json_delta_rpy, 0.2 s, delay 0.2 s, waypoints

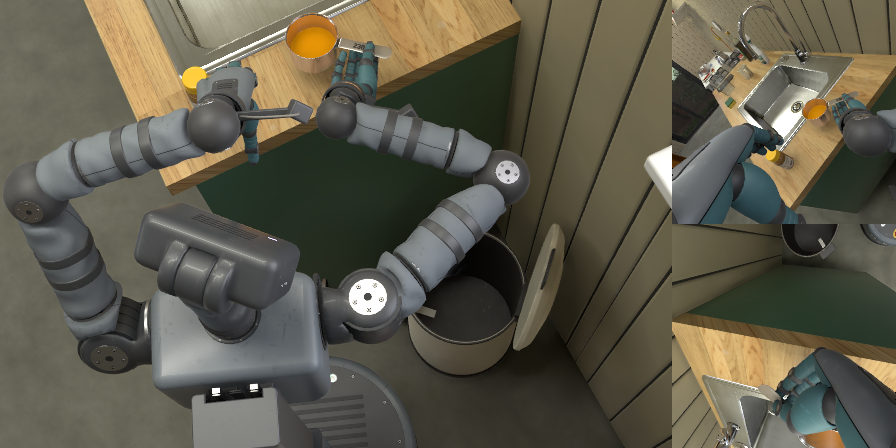R 512 -227 1098, 97 -24 -10, -10 3 -99, 0, tips 15 41 123, 21 52 125, 1 52 125, -13 52 122, -28 49 109. L 321 -52 1285, 0 0 -100, -100 0 0, 96, tips 15 12 123, 21 -106 124, 4 -106 125, -13 -107 122, -28 -104 102. Camera -308 -238 2508, 35 6 -93, -9 -99 -10

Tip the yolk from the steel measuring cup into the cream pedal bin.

{"right": {"position": {"x": -15.2, "y": -58.9, "z": 10.0}, "rotation": {"roll": -0.1, "pitch": -0.1, "yaw": -0.1}, "thumb": {"thumb_x": 6.1, "thumb_y": 37.5, "thumb_z": -22.7}, "index": {"index_x": -1.5, "index_y": -23.1, "index_z": -12.1}, "middle": {"middle_x": 3.2, "middle_y": -12.2, "middle_z": -6.6}, "ring": {"ring_x": 0.4, "ring_y": -5.8, "ring_z": -2.6}, "little": {"little_x": 0.1, "little_y": 0.7, "little_z": 0.0}}, "left": {"rotation": {"roll": 0.0, "pitch": -0.1, "yaw": 0.0}}}
